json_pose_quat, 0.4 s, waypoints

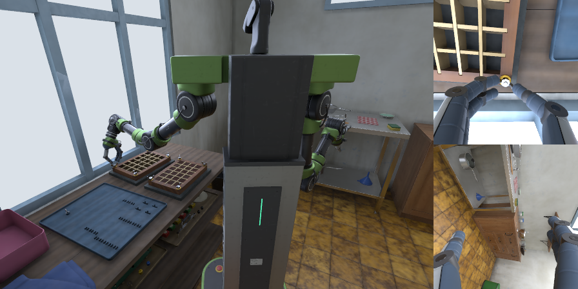R 432 -608 225, 65 -71 -28, 19 -21 96, 126, tips 0 -75 146, 12 74 147, -12 74 147. L 428 764 100, -1 0 -100, -84 54 1, 21, tips 0 19 145, 12 -18 146, -12 -19 146. Base. Camera -767 154 721, 92 -1 -40, -1 -100 -1
{"right": {"position": [0.432, -0.608, 0.225], "rotation": [0.561, 0.746, 0.287, 0.217], "gripper": 0.126, "thumb": [0.000, -0.075, 0.146], "index": [0.012, 0.074, 0.147], "middle": [-0.012, 0.074, 0.147]}, "left": {"position": [0.428, 0.764, 0.100], "rotation": [0.002, 0.478, -0.878, -0.003], "gripper": 0.021, "thumb": [0.000, 0.019, 0.145], "index": [0.012, -0.018, 0.146], "middle": [-0.012, -0.019, 0.146]}, "base": [0.000, 0.000, 0.000]}

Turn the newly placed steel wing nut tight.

{"left": {"position": [0.427, 0.764, 0.083], "rotation": [-0.001, 0.440, -0.898, 0.001]}}
